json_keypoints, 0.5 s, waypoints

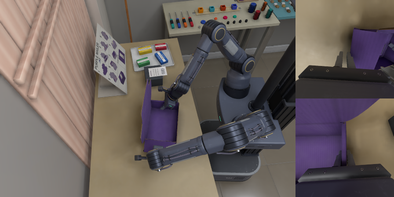R 523 0 822, 46 -1 -89, -3 -100 -1, 13. L 542 326 855, -4 -38 -93, -9 -92 38, 12. Base. Camera 525 707 1928, 7 -57 -82, -100 -4 -5
{"right": {"points": [468.0, 1.1, 929.3, 523.0, 17.0, 822.6, 522.2, -16.1, 822.4]}, "left": {"points": [546.2, 371.0, 966.2, 540.5, 311.2, 861.1, 543.3, 340.6, 849.1]}, "base": [0.0, 0.0, 0.000]}

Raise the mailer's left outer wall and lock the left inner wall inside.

{"right": {"points": [467.0, 1.2, 919.7, 523.8, 15.2, 813.8, 523.0, -15.8, 813.8]}, "left": {"points": [547.3, 374.3, 954.8, 538.2, 280.3, 879.0, 540.5, 303.9, 856.6]}, "base": [0.0, -0.1, 0.000]}
